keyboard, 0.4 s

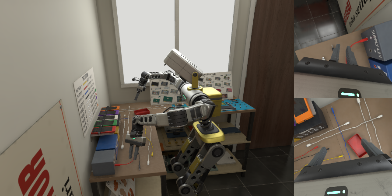R -123 533 1517, -43 90 3, 7 0 100, 110. L -119 661 846, -21 88 -43, -90 0 44, 21. Base. Camera 740, -2 34 94, 100 6 0

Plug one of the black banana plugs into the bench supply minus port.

L> d18 f1 w4 q16
